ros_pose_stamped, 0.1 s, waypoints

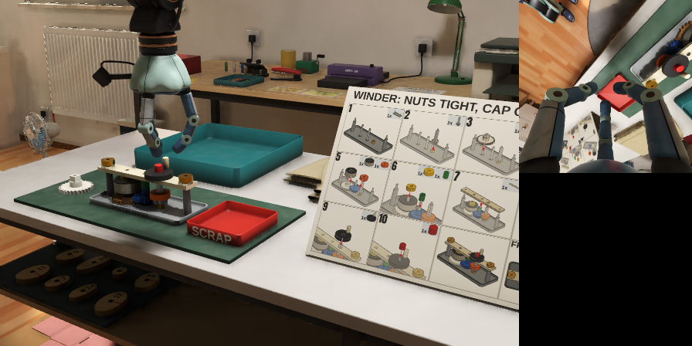R 471 -25 189, 0 1 -100, 99 17 0, 27, tips 0 -22 146, 18 11 147, -18 10 147. Base. Camera -295 -660 460, 82 48 -31, 51 -86 -1
pose: {position: {x: 0.4713, y: -0.0250, z: 0.1889}, orientation: {x: -0.644, y: -0.765, z: -0.002, w: 0.002}}
gripper: {position: 0.0270}
thumb: {thumb_x: 0.0000, thumb_y: -0.0220, thumb_z: 0.1464}
index: {index_x: 0.0185, index_y: 0.0109, index_z: 0.1465}
middle: {middle_x: -0.0184, middle_y: 0.0104, middle_z: 0.1467}
base: {forward: 0.0000, left: 0.0000, turn_left: 0.000}

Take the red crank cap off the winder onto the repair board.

pose: {position: {x: 0.4720, y: -0.0245, z: 0.1885}, orientation: {x: -0.639, y: -0.769, z: -0.001, w: 0.002}}
gripper: {position: 0.0274}
thumb: {thumb_x: 0.0000, thumb_y: -0.0227, thumb_z: 0.1458}
index: {index_x: 0.0186, index_y: 0.0112, index_z: 0.1469}
middle: {middle_x: -0.0188, middle_y: 0.0105, middle_z: 0.1469}
base: {forward: 0.0305, left: 0.0445, turn_left: -0.012}
